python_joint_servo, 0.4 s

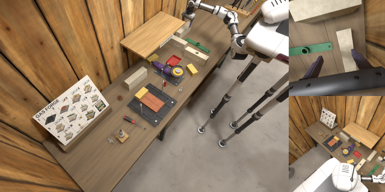R joints 56 98 -87 70 -83 93 -76, 831 -216 185, 3 2 -100, 100 1 3, 80. Torso joints 654. Base. Camera 149 1208 1252, 35 -40 -85, -76 -65 -1
arm.servo_j([0.979, 1.717, -1.519, 1.225, -1.443, 1.631, -1.324])
arm.gripper.move(0.080)
torso.move(0.654)
base.move(0.000, 0.000, 0.000)

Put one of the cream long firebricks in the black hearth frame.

arm.servo_j([0.816, 1.696, -1.565, 0.952, -1.466, 1.649, -1.430])
